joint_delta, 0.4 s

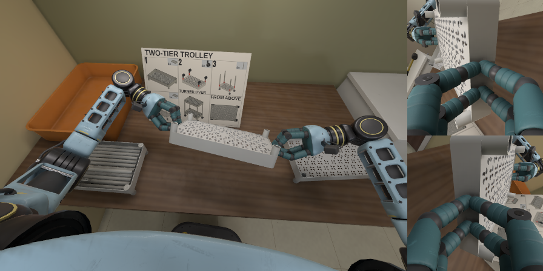R joints 9 46 -8 101 116 -88 -39, 399 -174 162, -13 93 -35, 59 36 72, 0, tips 19 -10 133, 19 0 128, -19 -1 128, -19 -11 133. L joints 34 34 -24 78 111 -104 -45, 442 143 161, -38 -85 -36, -47 51 -72, 0, tips 19 11 130, 19 -1 125, -19 -1 126, -19 11 131. Torso joints 641. Base. Head 8 56. Camera 124 10 589, 55 8 -83, 14 -99 0

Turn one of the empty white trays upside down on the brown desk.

R453512484627352595425501t500535475i500467471m500465468r500547459 L464544501584416542336501t500497499i500492504m500493504r500495498
